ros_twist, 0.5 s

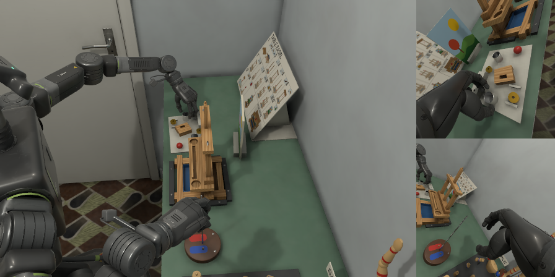R 372 -313 311, 38 18 -91, 82 38 42, 46, tips 15 16 124, 24 77 125, 6 77 125, -10 40 66, -21 39 59. L 599 357 43, 0 1 -100, -48 88 1, 41, tips 15 -19 124, 24 -75 125, 6 -75 126, -10 -40 67, -22 -39 60. Base. Camera 228 -727 1021, 28 65 -71, 91 -40 0

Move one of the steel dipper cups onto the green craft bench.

right_twist: {linear: {x: 0.000, y: 0.000, z: 0.000}, angular: {x: 0.00, y: 0.00, z: 0.00}}
right_gripper: {position: 0.046}
right_thumb: {thumb_x: 0.000, thumb_y: 0.000, thumb_z: 0.000}
right_index: {index_x: 0.000, index_y: 0.000, index_z: 0.000}
right_middle: {middle_x: 0.000, middle_y: 0.000, middle_z: 0.000}
right_ring: {ring_x: 0.000, ring_y: 0.000, ring_z: 0.000}
right_little: {little_x: 0.000, little_y: 0.000, little_z: 0.000}
left_twist: {linear: {x: 0.000, y: 0.000, z: -0.013}, angular: {x: 0.00, y: 0.00, z: 0.00}}
left_gripper: {position: 0.036}
left_thumb: {thumb_x: 0.000, thumb_y: -0.007, thumb_z: 0.000}
left_index: {index_x: 0.000, index_y: 0.007, index_z: 0.001}
left_middle: {middle_x: 0.000, middle_y: 0.008, middle_z: -0.001}
left_ring: {ring_x: 0.000, ring_y: 0.000, ring_z: 0.000}
left_little: {little_x: 0.000, little_y: 0.000, little_z: 0.000}
cmd_vel: {linear: {x: 0.000, y: 0.000}, angular: {z: 0.000}}
